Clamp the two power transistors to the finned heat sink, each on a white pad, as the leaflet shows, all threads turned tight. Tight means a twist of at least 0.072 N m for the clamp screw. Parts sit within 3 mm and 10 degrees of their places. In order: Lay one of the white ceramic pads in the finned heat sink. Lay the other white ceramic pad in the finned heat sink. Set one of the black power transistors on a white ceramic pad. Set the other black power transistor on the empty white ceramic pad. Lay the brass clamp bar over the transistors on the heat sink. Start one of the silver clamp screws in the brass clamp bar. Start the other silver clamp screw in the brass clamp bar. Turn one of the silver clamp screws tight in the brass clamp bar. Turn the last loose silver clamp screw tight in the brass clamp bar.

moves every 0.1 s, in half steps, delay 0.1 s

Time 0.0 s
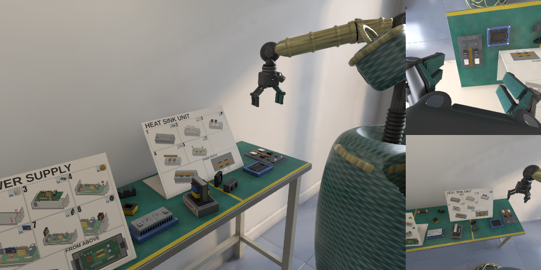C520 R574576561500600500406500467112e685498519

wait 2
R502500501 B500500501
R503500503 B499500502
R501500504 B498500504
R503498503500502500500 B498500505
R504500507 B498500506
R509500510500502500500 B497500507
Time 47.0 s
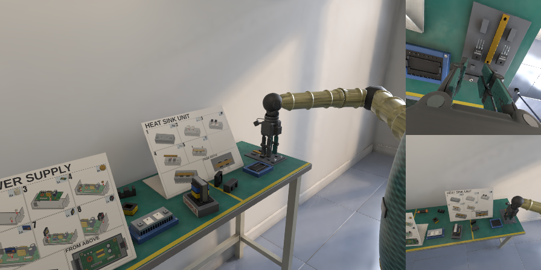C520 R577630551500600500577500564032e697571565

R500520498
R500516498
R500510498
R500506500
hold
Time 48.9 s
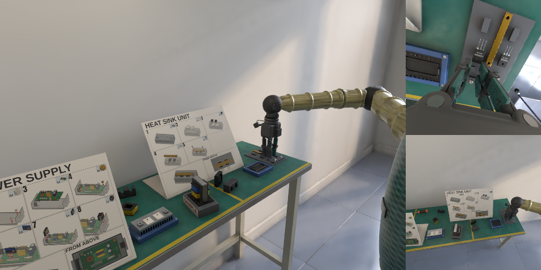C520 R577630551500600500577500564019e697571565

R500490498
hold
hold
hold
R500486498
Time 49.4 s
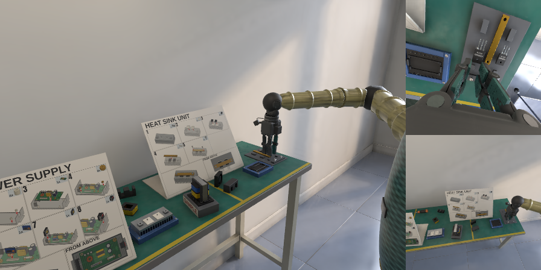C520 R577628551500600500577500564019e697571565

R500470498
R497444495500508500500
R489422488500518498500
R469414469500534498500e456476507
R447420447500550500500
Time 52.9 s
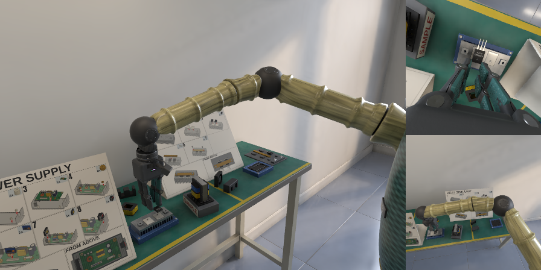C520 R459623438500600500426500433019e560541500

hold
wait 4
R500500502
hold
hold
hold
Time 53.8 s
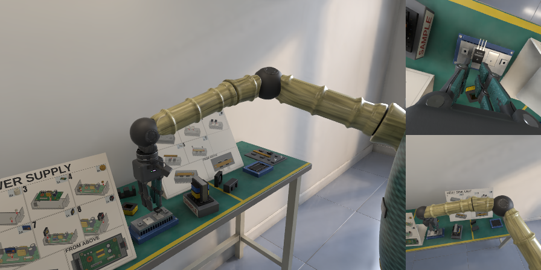C520 R459623439500600500426500433019e560541501

hold
R502504500500502500500
R502508500
R500510500
R500508500
R500508500
R500506500
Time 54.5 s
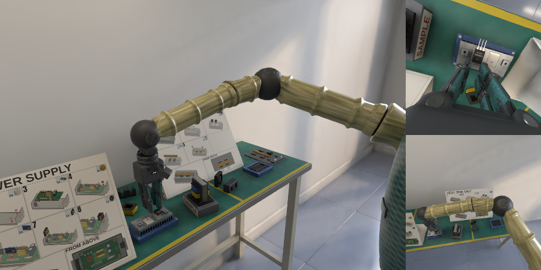C520 R459625439500600500425500434019e559542501

R500506500
hold
R500502500
R500502500
R500504500
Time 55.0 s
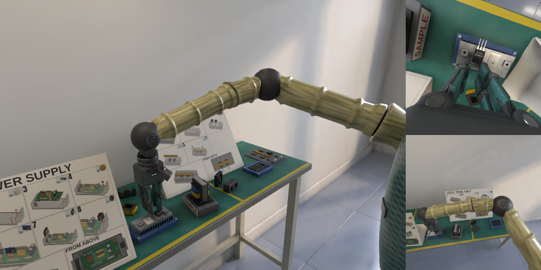C520 R459627439500600500425500434019e559542501

R501504498
R501504498
hold
R500504500
R500506500
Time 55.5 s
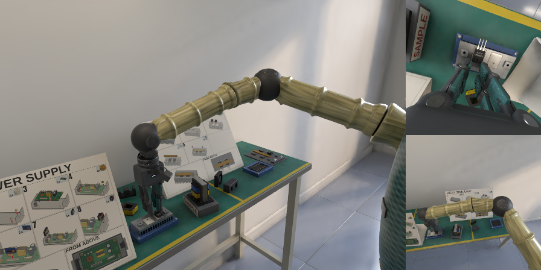C520 R459627439500600500425500434019e559543501

R500504500
R500502500
hold
hold
R500502500500500500510
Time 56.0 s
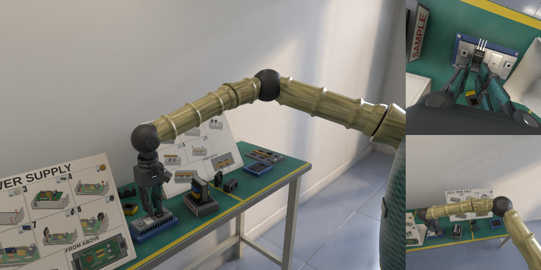C520 R459628439500600500425500434019e559543501

R500502500500500500504
hold
hold
R501498498
R500496498
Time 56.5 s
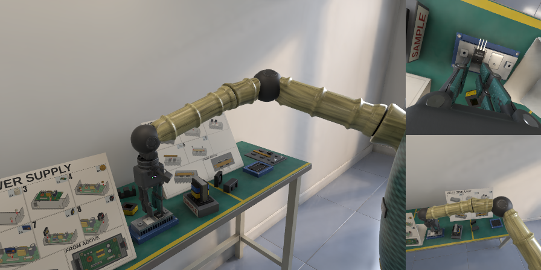C520 R459629439500600500425500434023e559543501

R500492500
R500486500
R502480500e502494501
R502474500e505492503
R506460509500500500508e513482509
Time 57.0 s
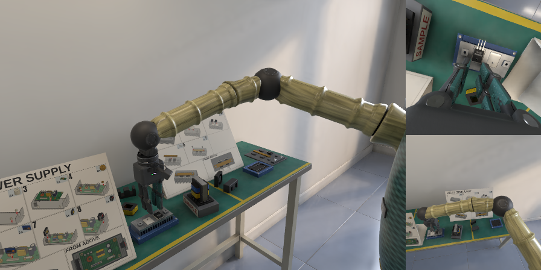C520 R459624439500600500425500434023e560542501

R518440522e524468521
R535426539e539458538
R549422556e555454554
R561424567e566456564
R564428572e571460567
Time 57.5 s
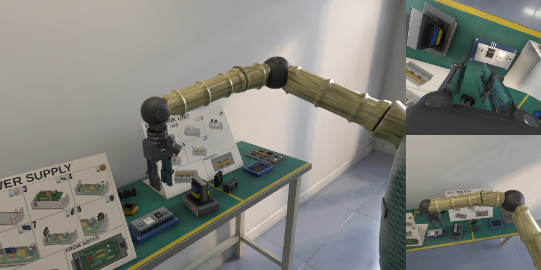C520 R468608449500600500425500434031e568533509

R566434574500502500500e572464564
R569440575e576470563
R572448581e580476564
R574460586e582484564
R576474588e584494563
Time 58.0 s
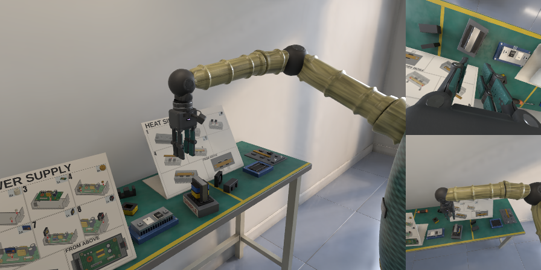C520 R486591469499600500425499434031e589524527

R577486590e586502563
R579496591e590508562
R579502591501502498500e591512557
R579508589e591518555
R579514589e592524553
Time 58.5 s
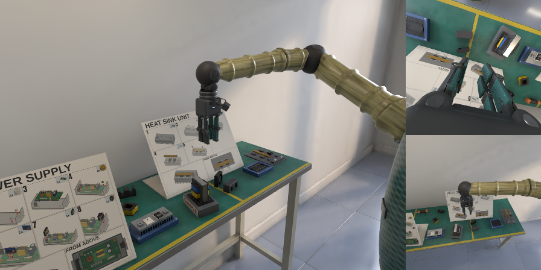C520 R509589496499600500424499435031e619526547

R579518589500500498500e593528548
R578522587e594532544
R576526586e590534539
R576530586e592540536
R576530586e590540531
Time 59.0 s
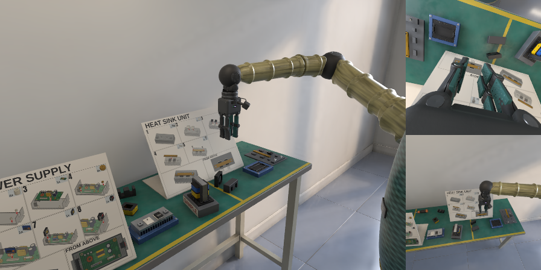C520 R528595518499600500424499435031e640532557

R576532586e591542526
R575532584501502498500e588546523
R575532584
R573534584
R575534584
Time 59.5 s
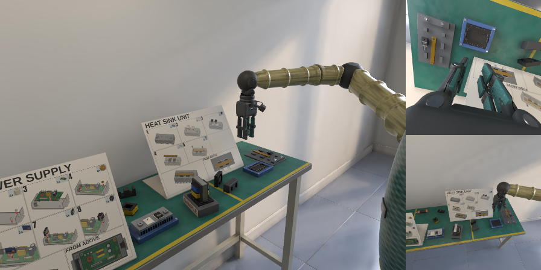C520 R551605544500600500424500435031e670547565

R575534584500502500500
R575534584e579554502
R573538583e574554500
R570546579e569552497
R558552564
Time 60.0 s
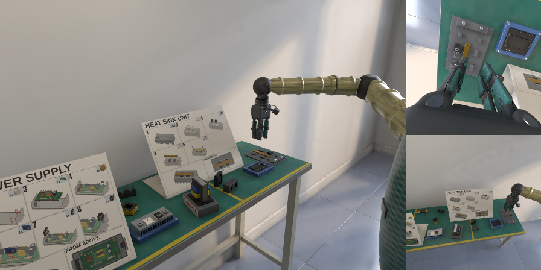C520 R569614565500600499423499436031e688558565

R540558543
R518550522
R506532507
R500516498
R499506496
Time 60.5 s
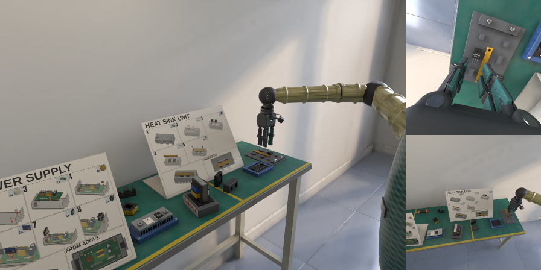C520 R577627573500600499423500436031e697566565

hold
R500500498
hold
hold
hold
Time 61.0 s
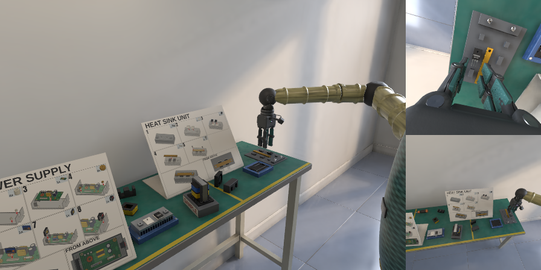C520 R577627573500600500423500436031e697566565

hold
hold
R497498497
hold
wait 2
R502506500
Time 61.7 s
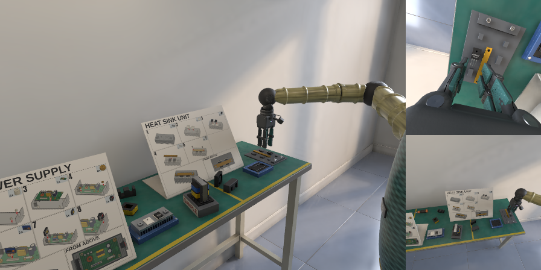C520 R577627573500600500423500436031e697566565

R502514501
R500520502
R500522502500498500500
R500520500
R500516498
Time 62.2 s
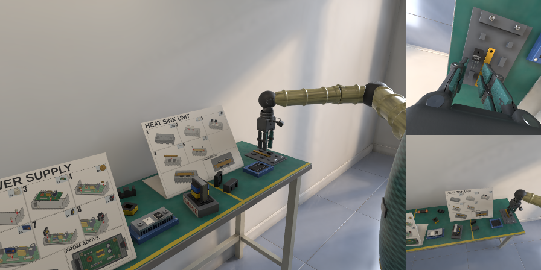C520 R577631573500600500424500436031e697566565

R500510498
R500504498
hold
R500500498500500500480
hold
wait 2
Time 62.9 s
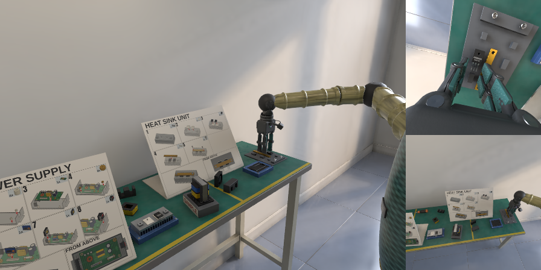C520 R577634573500600500424500435031e697567565

hold
hold
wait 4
R500498500
R500492500
R500486498
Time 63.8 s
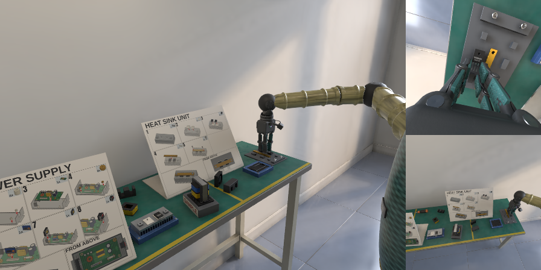C520 R577634574500600500424500435019e697567565

R500478498
R501474498
R501478498
R500484498
hold
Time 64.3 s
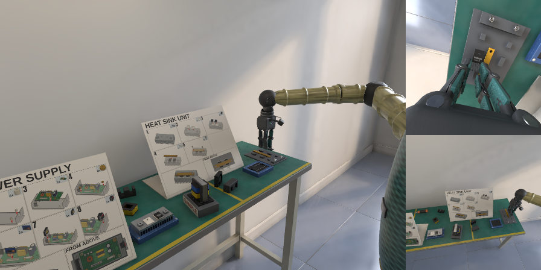C520 R577629573500600500424500435019e697566565

hold
R500498500
hold
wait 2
R500486498
R497470495
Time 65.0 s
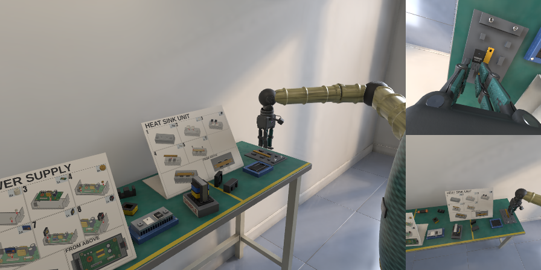C520 R577628573500600500424500435019e697566565

R487450481502492500500
R471438460502482500500
R453444436500466500500
R437458415500452498500e436462506
R430470404500446498500e425460505
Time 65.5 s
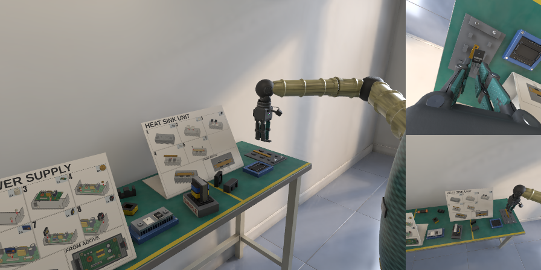C520 R567614561500600500441500419019e687558565

R428476403500444500500e420460502
R430478402498444500500e419456498
R430480404498444500500e416458495
R428478405498444500500e413462491
R428478403498444500500e410464488
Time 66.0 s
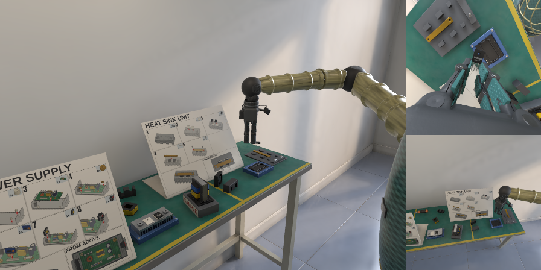C520 R550609537501600500485500401019e669548565

R430478404500446502500e409464484
R430478404500446502500e408466480
R428478403498444500500e405468475
R428480403498444500500e404472471
R430482402500444500500e403476467
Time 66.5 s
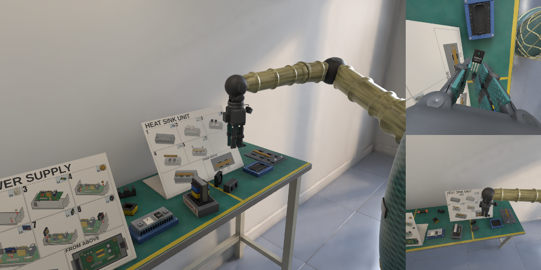C520 R530603511500600500537500407019e643539560

R430482404500446500500e404478463
R428484405500446500500e403484459
R428486405499446502500e404488454
R428488403499444502500e405492452
R428490403500444502500e406496448
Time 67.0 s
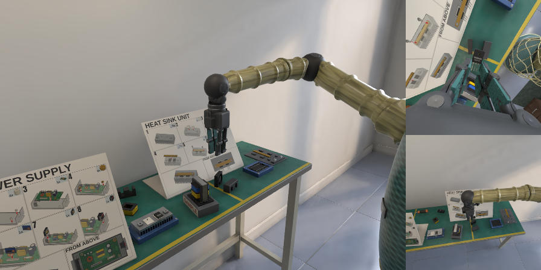C520 R511599485501600500579500438019e616533549

R428496403500446500500e407500443
R430500402500446500500e408504439
R430502404500444502500e412508438
R428508405500444502500e413512434
R428518405498444500500e414518429
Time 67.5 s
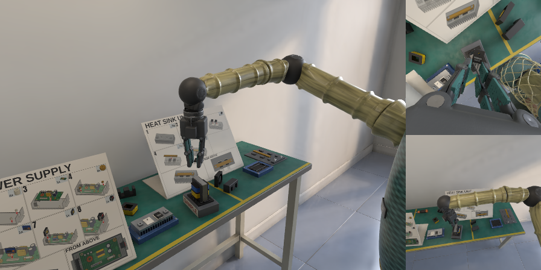C520 R492598458501600500599499486019e590533532

R429528407500446500500e418528428
R432538410500446502500e422534427
R434548412500444502500e428538428
R437556415499444502500e429544425
R438560421500446502500e441546430
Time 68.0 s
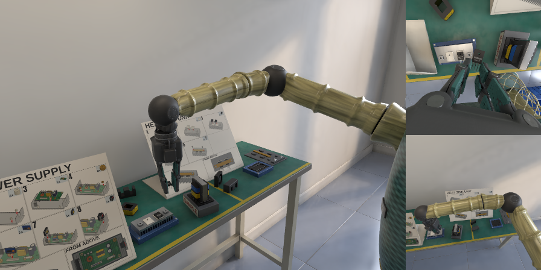C520 R473608433501600500592499538019e567541512

R451560438500454502500e452544442
R466552457500464502500e467538459
R482538480499478502500
R493526496499488502500
R499512502500494502500
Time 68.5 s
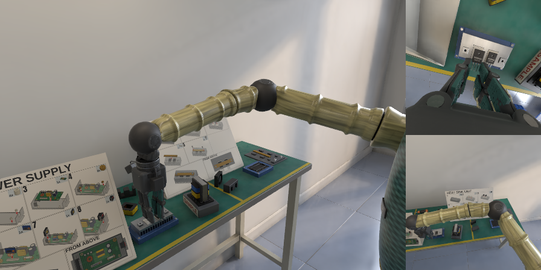C520 R463622420500600500574500567019e555551498

R500506502
hold
hold
hold
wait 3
R502500501
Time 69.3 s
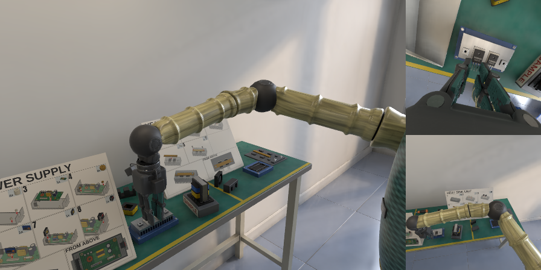C520 R463623421500600500573500568019e555552498

hold
hold
hold
R500502500
R500506498500502500500
R499510496500504500500
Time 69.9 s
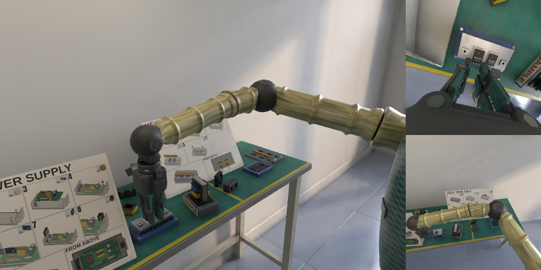C520 R464624421500600500574500568019e555552498

R499510496500504500500
R500508498500504500500
R500508500
R502508500
R501506498
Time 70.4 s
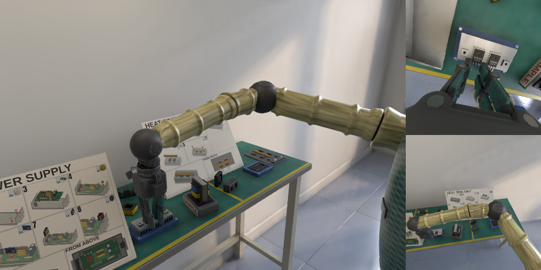C520 R463626421500600500575500566019e555553498

R500504498
hold
R500504500
hold
R500504500
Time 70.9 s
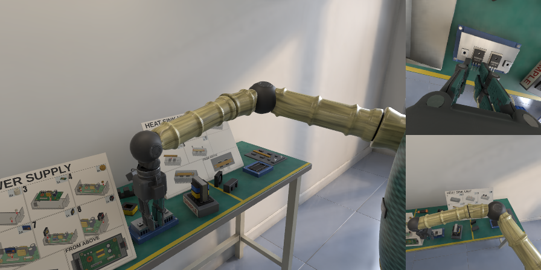C520 R463627420500600500575500566019e555554497

hold
R500504500
hold
R502504500
R502504500
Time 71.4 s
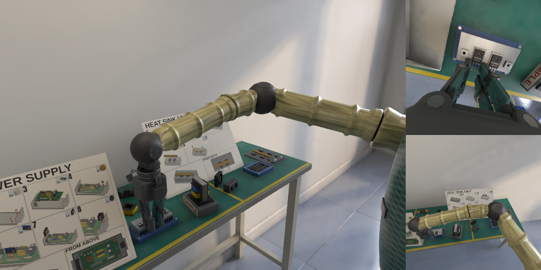C520 R463628420500600500575500566019e555554498

R500500500
hold
hold
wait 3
R500500500500500500510
R500500500500500500504
